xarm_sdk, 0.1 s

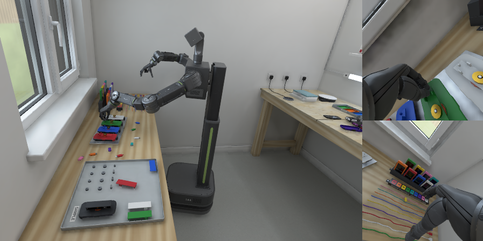R 481 -267 1082, 0 -1 -100, 100 0 0, 81, tips 13 -11 103, 20 90 104, 5 89 105, -8 34 55, -18 33 50. L 660 225 860, 0 1 -100, -99 -17 0, 0, tips 13 -33 105, 20 -41 105, 5 -48 106, -9 -34 50, -18 -34 45. Base. Camera 60 1562 1525, 4 -91 -42, -99 -8 8
right.set_servo_cartesian([481.1, -266.9, 1082.2, -179.9, 0.3, 90.2])
right.set_gripper_position(850)
right.move_thumb(12.7, -10.7, 103.2)
right.move_index(20.0, 89.6, 103.9)
right.move_middle(5.1, 89.1, 105.0)
right.move_ring(-8.0, 34.2, 55.2)
right.move_little(-18.0, 32.9, 50.2)
left.set_servo_cartesian([660.5, 225.4, 860.4, -179.8, 0.7, -80.2])
left.set_gripper_position(0)
left.move_thumb(13.0, -32.7, 104.8)
left.move_index(19.7, -41.2, 104.6)
left.move_middle(4.8, -48.0, 105.7)
left.move_ring(-8.6, -34.5, 49.9)
left.move_little(-18.3, -34.2, 45.4)
base.move(0.0, 0.0, 0.0)

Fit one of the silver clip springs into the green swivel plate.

right.set_servo_cartesian([481.0, -266.8, 1082.3, -179.9, 0.4, 90.2])
right.set_gripper_position(845)
right.move_thumb(12.7, -10.8, 103.3)
right.move_middle(5.0, 89.3, 104.9)
right.move_ring(-8.0, 34.4, 54.5)
right.move_little(-17.9, 32.9, 49.6)
left.set_servo_cartesian([660.1, 224.8, 858.2, -179.8, 0.7, -80.2])
left.move_thumb(11.4, -38.4, 102.9)
left.move_index(19.4, -41.3, 104.9)
left.move_middle(5.2, -43.0, 103.8)
left.move_ring(-8.7, -34.6, 50.1)
left.move_little(-17.8, -33.7, 45.9)
base.move(0.1, -0.1, 0.0)
